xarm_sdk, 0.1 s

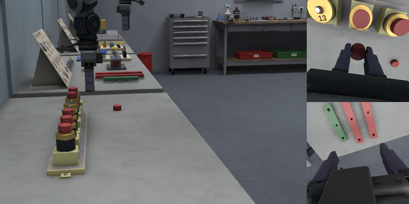R 348 -535 272, 0 0 -100, 0 -100 0, 94. L 387 383 133, 0 0 -100, 17 -99 0, 31. Base. Camera 120 1851 415, 4 -97 -22, -100 -3 -1
right.set_servo_cartesian([348.3, -535.1, 271.7, -179.9, 0.0, 0.0])
right.set_gripper_position(850)
left.set_servo_cartesian([387.4, 383.5, 133.2, 179.9, 0.1, 9.7])
left.set_gripper_position(280)
base.move(0.0, 0.0, 0.0)

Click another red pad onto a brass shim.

right.set_servo_cartesian([348.2, -535.4, 271.6, -180.0, 0.0, 0.0])
left.set_servo_cartesian([408.8, 428.2, 142.2, 180.1, 0.1, 9.8])
left.set_gripper_position(0)
